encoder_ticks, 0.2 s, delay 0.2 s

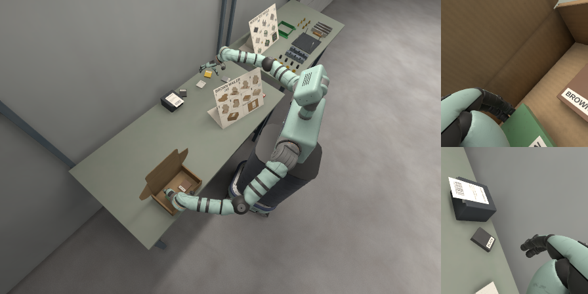R joints 71 53 -54 58 95 -64 19, 681 -311 971, 0 0 -100, 96 28 0, 81, tips 12 -23 96, 18 102 96, 4 102 97. L joints 22 58 -3 62 97 -67 -20, 509 545 828, -1 0 -100, -96 27 0, 65, tips 13 1 105, 18 -77 106, 3 -77 105. Torso joints 263. Base. Camera 250 799 2045, 10 -48 -87, -91 -39 11
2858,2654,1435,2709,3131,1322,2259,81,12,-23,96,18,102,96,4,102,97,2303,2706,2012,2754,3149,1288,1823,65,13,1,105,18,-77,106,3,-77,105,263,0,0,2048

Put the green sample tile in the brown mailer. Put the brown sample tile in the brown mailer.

2857,2654,1436,2710,3131,1322,2259,81,12,-24,95,18,101,96,4,102,97,2313,2669,2007,2701,3130,1322,1765,50,13,-13,106,18,-70,107,4,-71,105,263,0,0,2048
